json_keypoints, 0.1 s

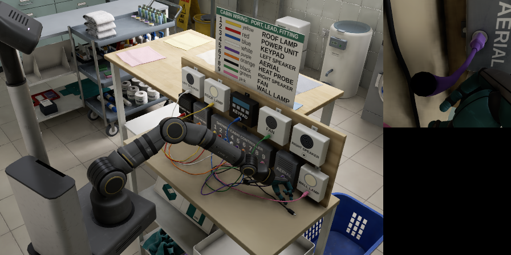R 503 -466 27, -21 -64 -74, 95 -31 0, 8, tips 13 25 105, 13 54 105, 5 37 62. Base. Camera -546 -762 1054, 68 48 -56, 57 -82 -1
{"arm": {"points": [528.4, -389.8, 115.6, 490.0, -462.0, 26.7, 516.9, -470.7, 26.7], "thumb": [13.3, 24.6, 104.8], "index": [12.8, 54.1, 105.0], "middle": [5.2, 36.7, 62.1]}, "base": [0.0, 0.0, 0.000]}

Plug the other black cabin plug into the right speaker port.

{"arm": {"points": [514.3, -392.3, 110.2, 476.0, -464.6, 21.3, 502.7, -473.2, 21.3], "thumb": [13.3, 25.3, 104.6], "index": [12.7, 53.9, 105.0], "middle": [5.1, 36.9, 62.2]}, "base": [0.1, -0.1, 0.000]}
